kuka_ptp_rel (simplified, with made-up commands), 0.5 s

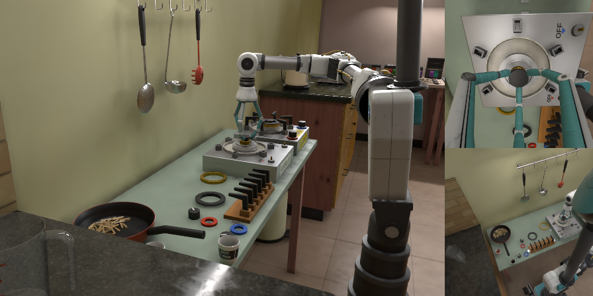R joints 117 75 -109 88 -84 91 48, 521 -458 907, -1 1 -100, -81 59 1, 38, tips 0 -26 199, 21 12 199, -21 13 199. Torso joints 266. Camera 142 1017 1357, 29 -90 -31, -95 -31 1

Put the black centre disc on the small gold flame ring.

PTP_REL {A1 -0.70, A2 -0.04, A3 -0.04, A4 -0.06, A5 -0.04, A6 -0.68, A7 -0.03}
GRIP(26.4)
SET_thumb({thumb_x 0.0, thumb_y -17.0, thumb_z 5.0})
SET_index({index_x 21.4, index_y 13.9, index_z 8.9})
SET_middle({middle_x -22.6, middle_y 12.7, middle_z 8.8})
